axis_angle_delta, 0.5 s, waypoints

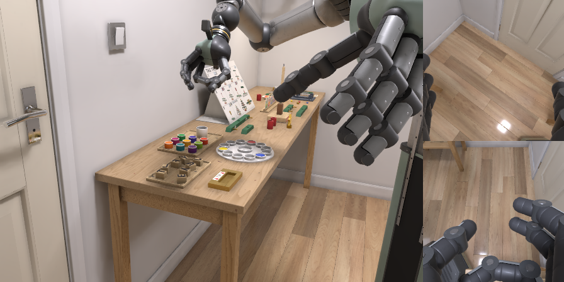R 515 -130 344, 39 63 -67, 86 -50 3, 35, tips 0 -28 145, 23 29 146, 0 25 147, -23 -22 97. L 513 443 428, 72 -3 -70, -4 -100 -1, 126, tips 0 76 145, 23 -74 147, 0 -74 147, -23 -74 147. Base. Camera 677 751 504, -20 -93 -32, -98 20 3

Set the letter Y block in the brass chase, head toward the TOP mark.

right position: -0.2 -9.1 -7.1; rotation: -0.25 0.24 -0.94 10.7; gripper: 3.5; thumb: 0.0 0.0 0.0; index: 0.0 0.0 0.0; middle: 0.0 0.0 0.0; ring: 0.0 0.0 0.0
left position: 0.0 0.0 0.0
base: 0.0 0.0 0.0
